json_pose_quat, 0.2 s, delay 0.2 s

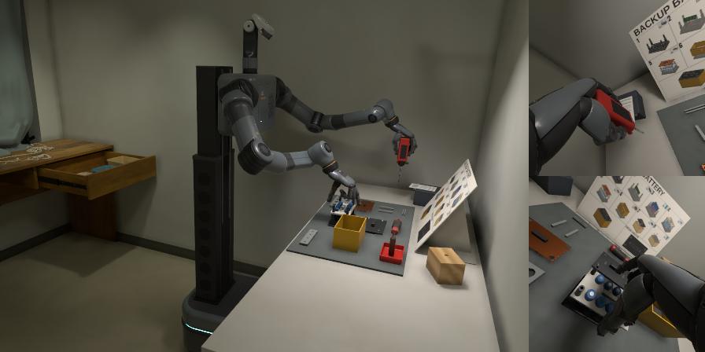R 490 -75 96, 0 1 -100, 100 -6 0, 70, tips 17 -12 122, 29 105 124, 6 44 78, -13 40 66. L 693 284 244, 1 2 -100, -99 -16 -2, 36, tips 13 -21 123, 26 -72 125, 6 -74 125, -14 -67 121. Base. Camera 654 -1564 613, -31 91 -28, 94 33 3
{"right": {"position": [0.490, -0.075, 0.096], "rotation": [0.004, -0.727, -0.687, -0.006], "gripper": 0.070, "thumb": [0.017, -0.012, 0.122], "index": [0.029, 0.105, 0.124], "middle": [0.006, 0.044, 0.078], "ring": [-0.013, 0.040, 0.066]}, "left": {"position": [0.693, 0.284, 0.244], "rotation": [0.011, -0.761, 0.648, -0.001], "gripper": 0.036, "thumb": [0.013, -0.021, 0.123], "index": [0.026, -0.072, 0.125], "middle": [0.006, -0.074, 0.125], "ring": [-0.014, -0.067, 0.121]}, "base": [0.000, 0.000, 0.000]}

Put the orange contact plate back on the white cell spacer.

{"right": {"position": [0.492, -0.070, 0.102], "rotation": [0.002, -0.729, -0.685, -0.008], "gripper": 0.069, "thumb": [0.017, -0.010, 0.122], "middle": [0.006, 0.044, 0.076]}, "left": {"position": [0.693, 0.284, 0.245], "gripper": 0.021, "thumb": [0.018, -0.053, 0.113], "index": [0.024, -0.052, 0.120], "middle": [0.006, -0.061, 0.121], "ring": [-0.015, -0.067, 0.121]}}
